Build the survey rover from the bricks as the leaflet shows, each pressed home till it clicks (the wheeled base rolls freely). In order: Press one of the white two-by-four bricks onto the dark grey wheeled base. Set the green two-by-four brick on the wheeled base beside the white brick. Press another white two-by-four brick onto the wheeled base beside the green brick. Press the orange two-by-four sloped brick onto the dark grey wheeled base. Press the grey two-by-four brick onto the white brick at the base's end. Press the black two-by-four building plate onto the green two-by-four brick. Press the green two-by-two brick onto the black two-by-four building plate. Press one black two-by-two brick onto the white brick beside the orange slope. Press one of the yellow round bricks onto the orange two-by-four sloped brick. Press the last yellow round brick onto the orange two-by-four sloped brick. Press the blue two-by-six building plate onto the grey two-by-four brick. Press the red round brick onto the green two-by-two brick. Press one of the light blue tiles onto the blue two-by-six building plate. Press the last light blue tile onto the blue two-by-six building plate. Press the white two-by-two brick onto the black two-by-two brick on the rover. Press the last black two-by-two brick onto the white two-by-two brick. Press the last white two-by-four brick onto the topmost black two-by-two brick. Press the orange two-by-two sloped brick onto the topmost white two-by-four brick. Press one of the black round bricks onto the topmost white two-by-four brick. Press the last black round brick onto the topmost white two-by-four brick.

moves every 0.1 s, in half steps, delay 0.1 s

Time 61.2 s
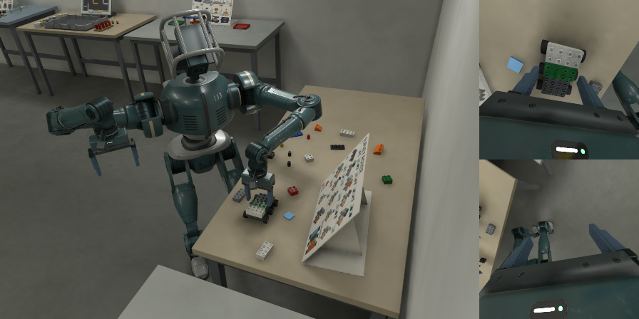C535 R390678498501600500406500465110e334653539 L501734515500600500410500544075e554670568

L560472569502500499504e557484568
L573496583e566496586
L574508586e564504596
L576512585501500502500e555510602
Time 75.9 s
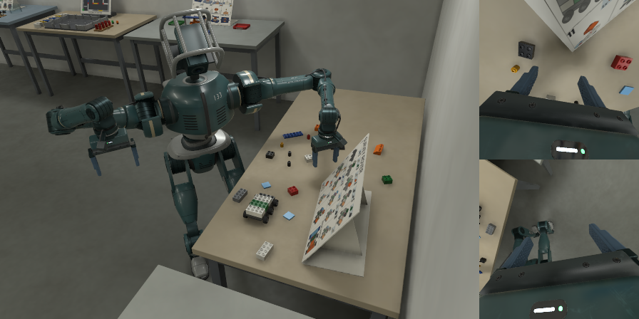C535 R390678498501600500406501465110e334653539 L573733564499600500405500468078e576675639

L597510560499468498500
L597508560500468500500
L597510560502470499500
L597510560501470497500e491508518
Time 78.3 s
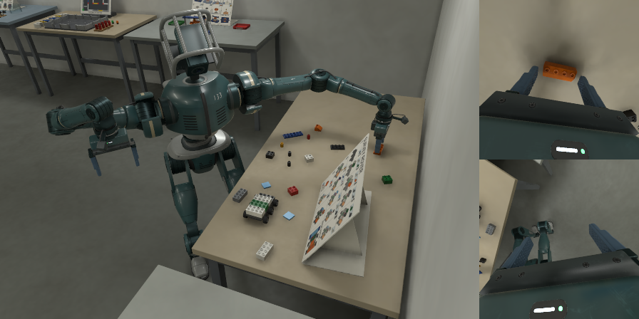C535 R390678498501600500406500465110e334653539 L639747605500600500453500412078e575678643

L500512500
hold
hold
L500500500500500500460
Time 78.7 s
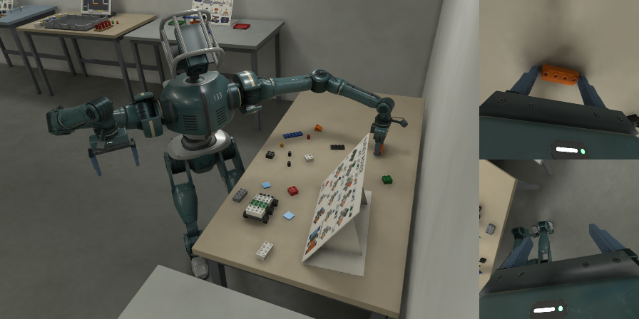C535 R390678498501600500406500465110e334653539 L639750605500600500453500412078e575678642

L500500500500500500460
L500500500500500500460
L500500500500500500460
L500500500500500500490
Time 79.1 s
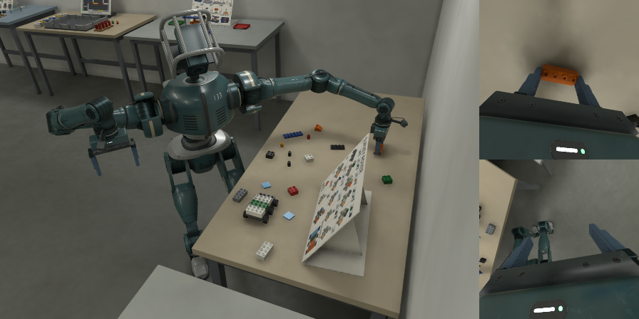C535 R390678498501600500406500465110e334653539 L639750605500600500453500412063e575678642

L500500500500500500490
L500500500500500500490
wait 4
L496486497
L488472493500504500500
L462468476500512500500
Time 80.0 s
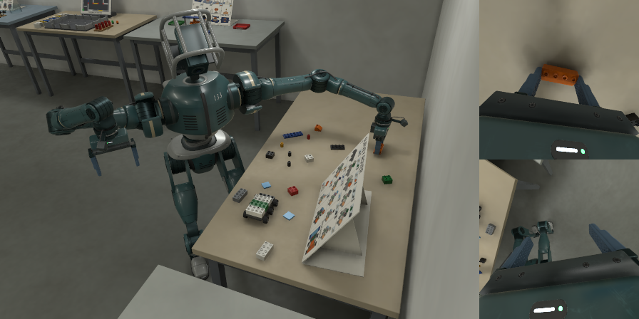C535 R390678498501600500406500465110e334653539 L638748605500600500453500412062e575678643

L435474460500522500500
L414480450500528500500
L406486447499530503500
L403490445499532503500
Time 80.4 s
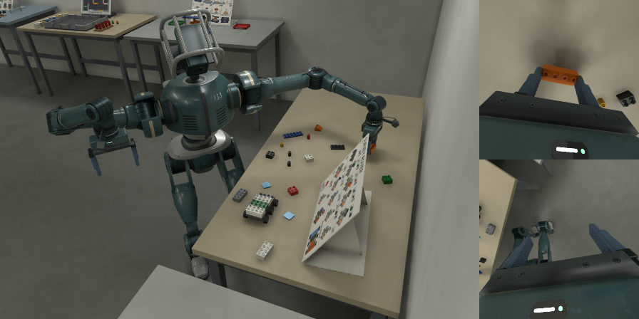C535 R390678498501600500406500465110e334653539 L624743597501600500439500421062e573678650

L403492445501532502500
L403492445501532502500
L404492442499532503500
L402492443499534503500
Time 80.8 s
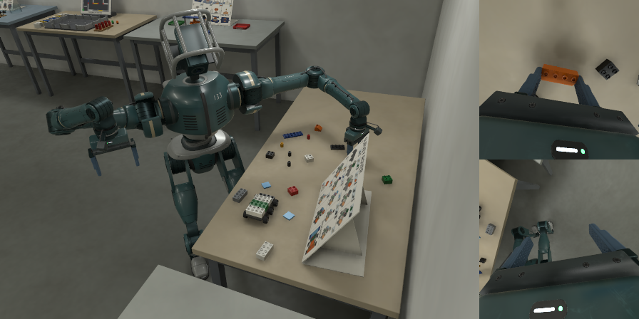C535 R390678498501600500406500465110e334653539 L604741585500600500422501437062e572678653

L403490445501532502500
L403490445501532502500
L404490444501532502500
L404490444501532502500
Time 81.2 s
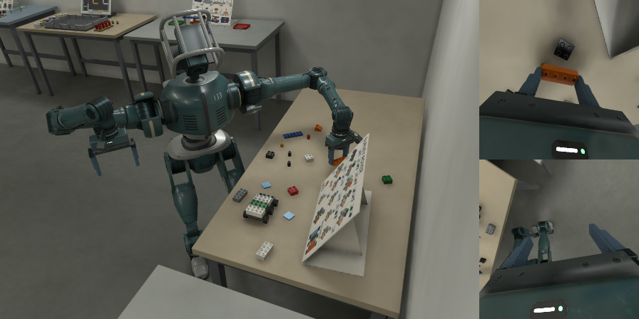C535 R390678498501600500406500465110e334653539 L584739573500600501409500457062e574677648

Re500500500 L404490444501532502500e514484445
L404490444498532501500e512478437
L404488444498532501500
L403492446501532502500
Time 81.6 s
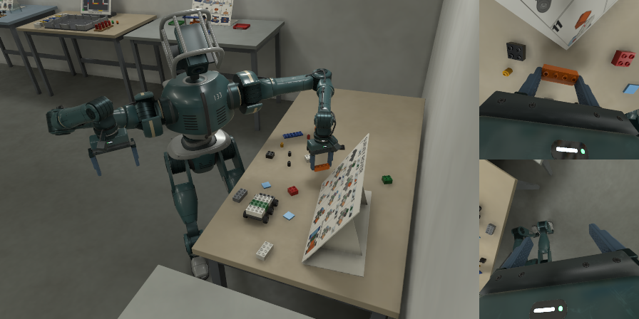C535 R390678498501600500406500465110e334653539 L564736561500600500402500480062e577675637

L405490445500532500500
L403490446500532500500
L405490445500532500500e489476403
L404490444501532502500
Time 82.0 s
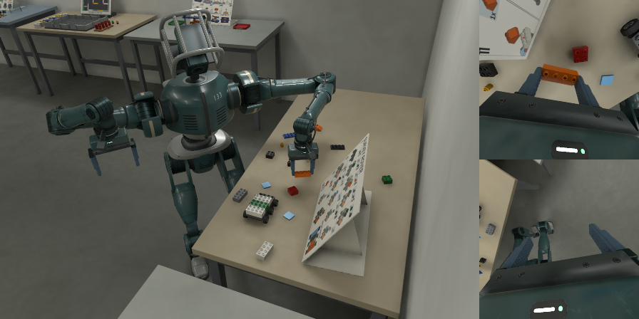C535 R390678498501600500406500465110e334653539 L543735550500600501400500503062e577671618

L404490444499532503500
L404492444498532501500
L405492445500532500500
L411492447500530500500e453486407
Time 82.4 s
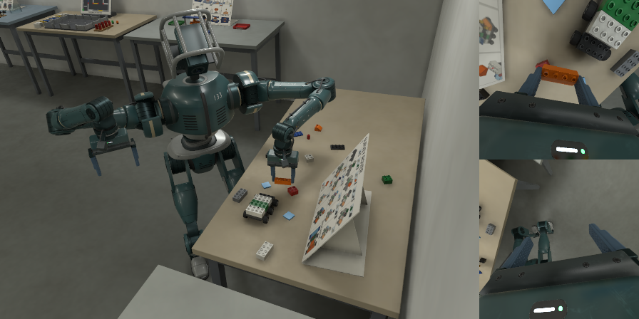C535 R390678498500600500406500465110e334653539 L523733538501600501404500527062e572668597

L418498453500528500500e452488419
L442508468498520501500
L469518482498510501500
L489514492498504501500
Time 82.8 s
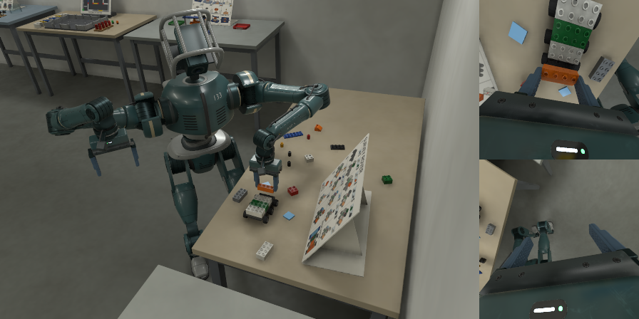C535 R390678498501600500406500465110e334653539 L508733529501600501410500543062e563666580

hold
hold
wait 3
L503500501
hold
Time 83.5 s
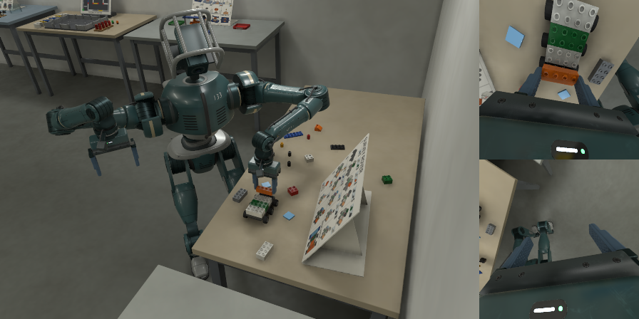C535 R390678498501600500406500465110e334653539 L508734529500600501410500544062e562667578

hold
hold
L501512502
L501524502
L500528500
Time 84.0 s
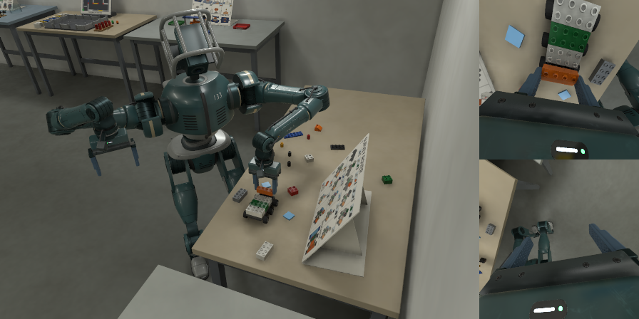C535 R390678498501600500406500465110e334653539 L508736529501600501410500544062e562667579

L499522498
L499514498
L500508500
L500504500
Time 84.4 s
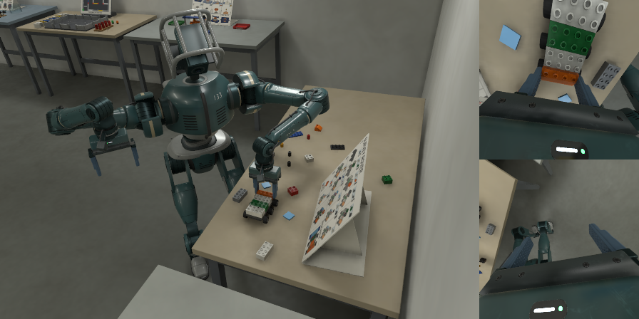C535 R390678498501600500406500465110e334653539 L508740529501600501410500544062e562670578

L500504500
L500504500
L500504500
L500504500
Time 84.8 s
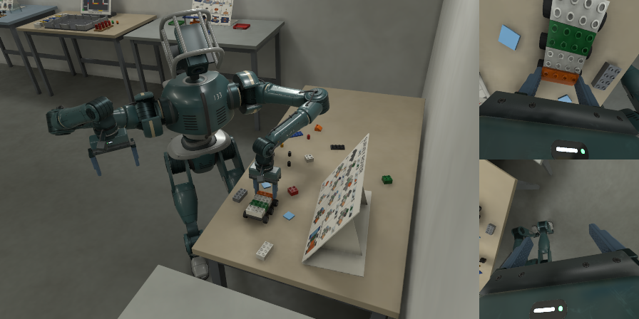C535 R390678498501600500406500465110e334653539 L508741529500600500410500544062e562670578

hold
hold
hold
L500502500
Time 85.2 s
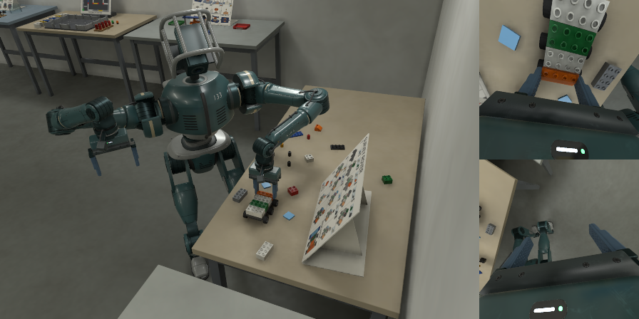C535 R390678498501600500406500465110e334653539 L508741529500600500410500544062e562670578

L500500500
L500496500
L500494500
hold
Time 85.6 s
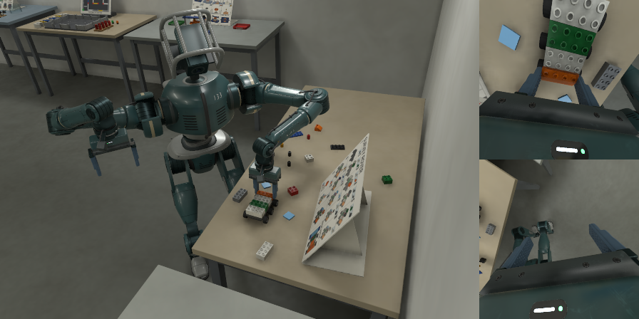C535 R390678498501600500406500465110e334653539 L508740529500600501410500544062e562670578

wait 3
L499498498
L499500498
hold
L498504501
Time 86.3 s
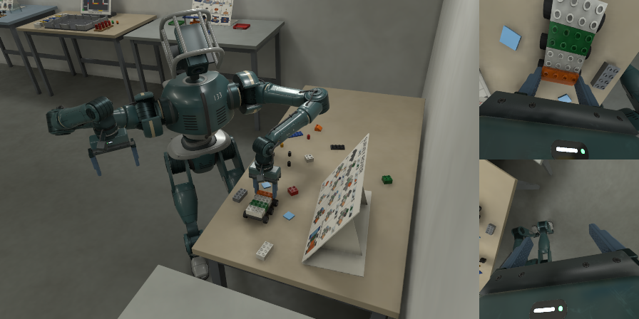C535 R390678498501600500406500465110e334653539 L508740529500600501410500544062e562670578

L498504501
L500506500
L500506500
hold
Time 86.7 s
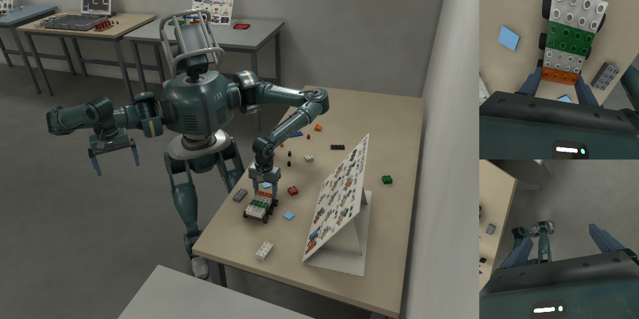C535 R390678498501600500406500465110e334653539 L508741529500600501410500544062e562670578

hold
L500510500
L500516500
L501524502
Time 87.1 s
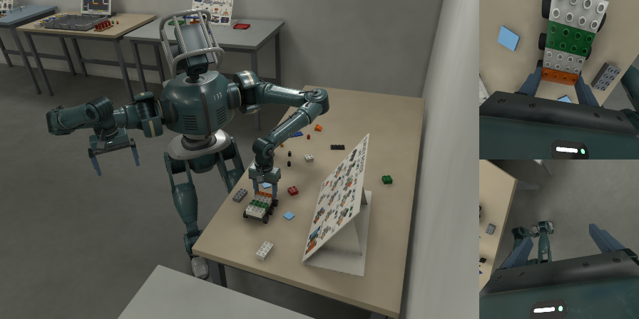C535 R390678498501600500406500465110e334653539 L508741528500600500410500544062e562671577

L502530504
L502528504
hold
L502518504
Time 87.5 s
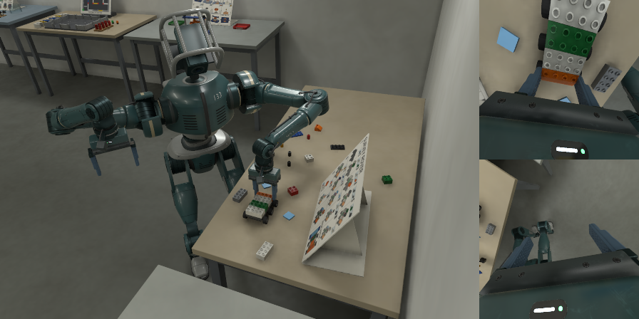C535 R390678498501600500406500465110e334653539 L507742528500600500410500544063e562671577

L503512505
L502506504
L502504504
hold
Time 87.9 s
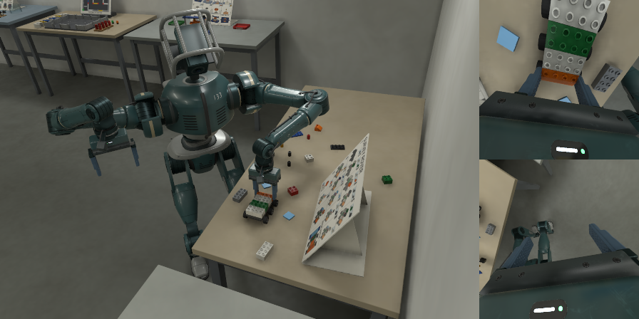C535 R390678498501600500406500465110e334653539 L508742529500600500410500544062e562671578

hold
hold
L500504500502500499512
hold
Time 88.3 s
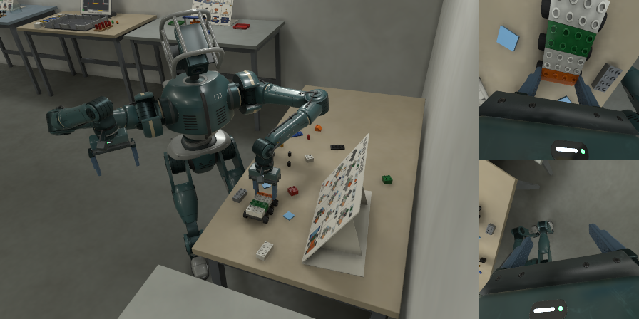C535 R390678498501600500406500465110e334653539 L508742529500600500410500544062e562671578

hold
hold
L500492500e501488502
L500480500
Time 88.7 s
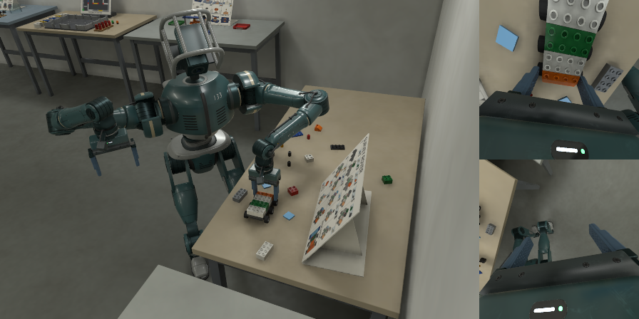C535 R390678498501600500406500465110e334653539 L508742529501600501410500544074e562671577

L498456501
L496432502
L476434509500502500500
L442468523500506500500
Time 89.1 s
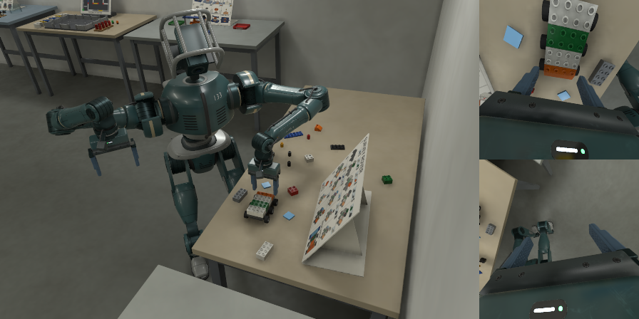C535 R390678498501600500406500465110e334653539 L507734529501600500410500544074e562667578

L417502535500510500472e469492464
L408522539500510500500e461498455
L417536535501510502500e455510453
L434550529501508502500
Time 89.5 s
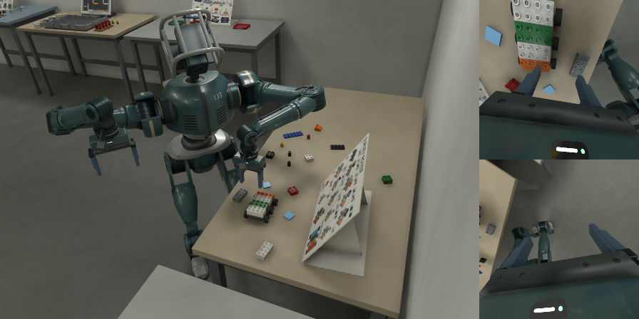C535 R390678498501600500406500465110e334653539 L492731535501600500413501549064e556664572

L458552518
L482542509500502500500
L496528502
hold
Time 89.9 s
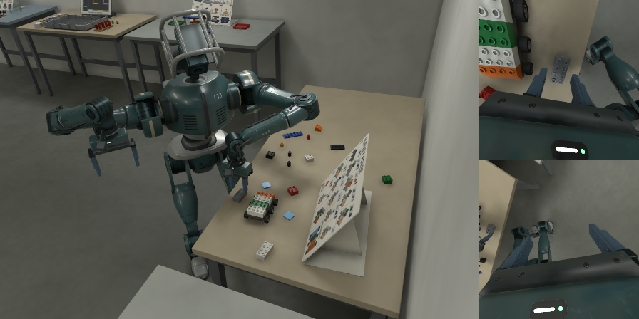C535 R390678498501600500406500465110e334653539 L482741539501600500415501552046e550669565

L500502500
hold
hold
L501514502
L502528504
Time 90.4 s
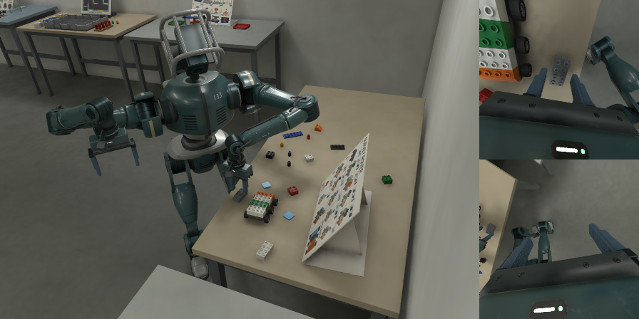C535 R390678498501600500406500465110e334653539 L482743539501600500415500552046e550670565

L500532504
L499526503
L500516500
hold
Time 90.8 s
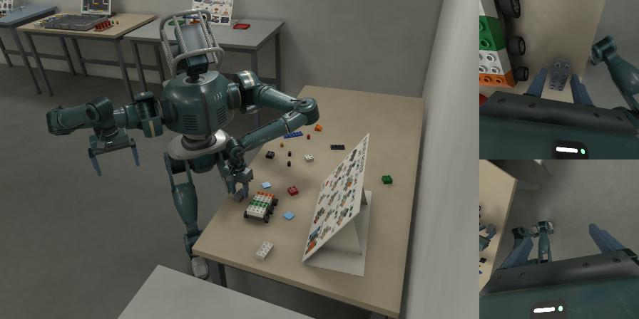C535 R390678498501600500406500465110e334653539 L483748540501600500415500552046e550673565

hold
L501500502500500500460
L500500500500500500460
L500500500500500500460
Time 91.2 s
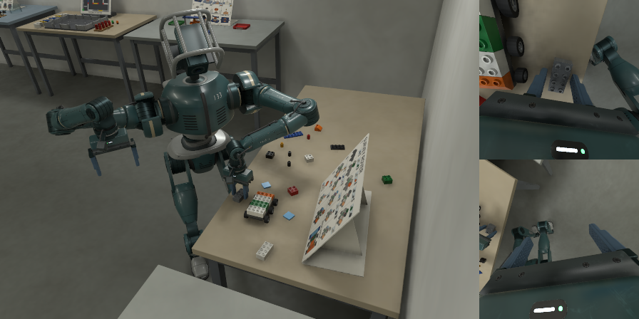C535 R390678498501600500406500465110e334653539 L483749540501600500415500552041e550674565

hold
hold
hold
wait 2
L500486500
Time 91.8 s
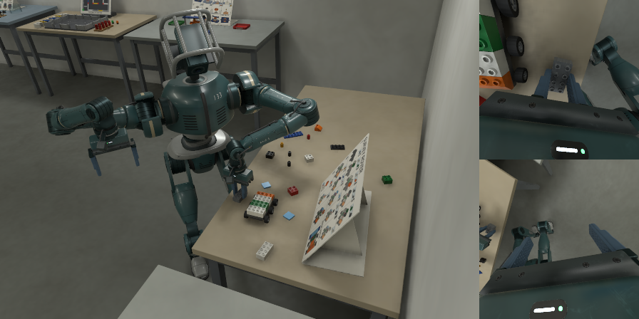C535 R390678498501600500406500465110e334653539 L483749540501600500415500552030e550674565

L500466500
L500440496500504500500e503464505
L505424491500510500500e505452511
L508436480500522500500
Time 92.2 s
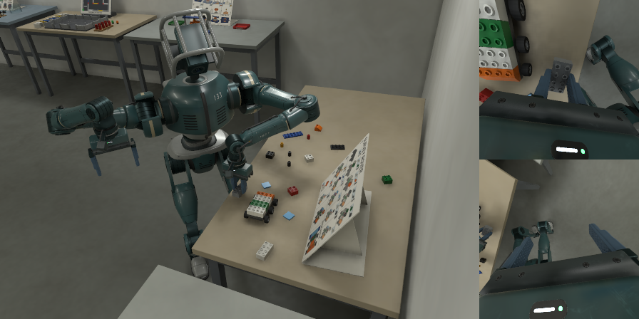C535 R390678498501600500406500465110e334653539 L483740539500600500416500554030e551670565

L512462474502532499500
L512484470502538499500
L512492470500538500500
L512496470498538501500
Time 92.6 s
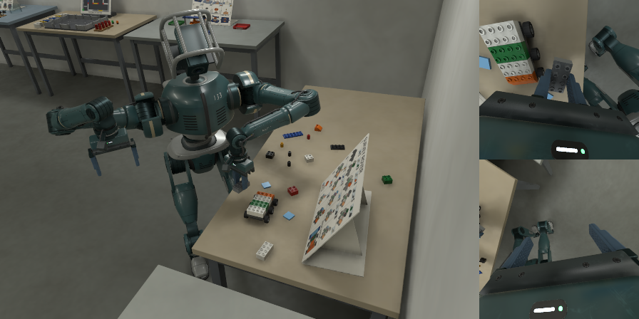C535 R390678498501600500406500465110e334653539 L485733534501600501431500572030e551665567

L515498471498538501500
L515500471500538500500
L514498469500538500500
L512498470500538500500
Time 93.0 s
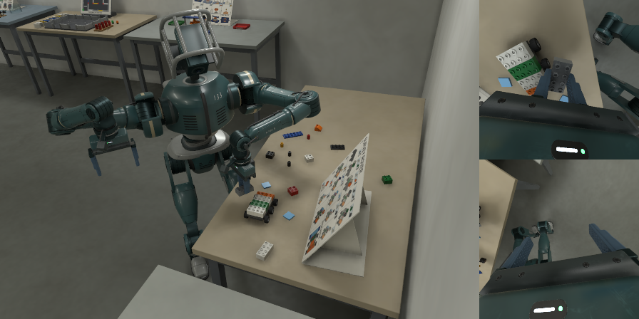C535 R390678498501600500406500465110e334653539 L488732528500600501453500588030e552666567

L512498470500538500500e496496497
L513498472500538500500
L512496470499538498500
L513498472499538498500
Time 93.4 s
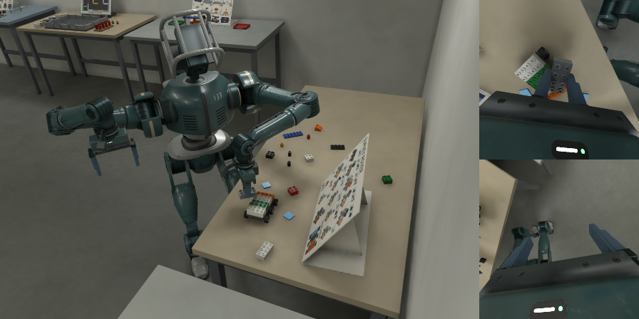C535 R390678498501600500406500465110e334653539 L491732522500600501480499598030e551666566

L514498469498538501500
L514498469498538501500
L514496469500538500500
L513498472500538500500
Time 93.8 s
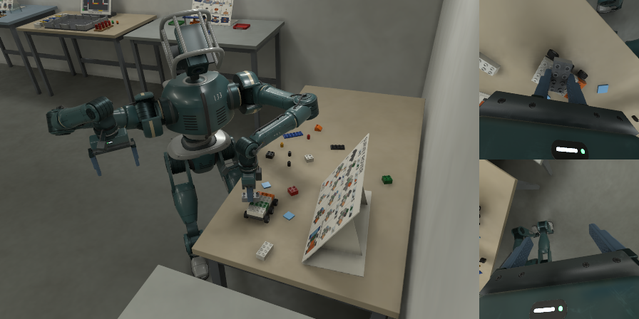C535 R390678498501600500406500465110e334653539 L494731515500600500508500600030e550668565

L513500472500538500500
L513502472499536498500
L512506474499534498500
L508514480500526500500e492506493
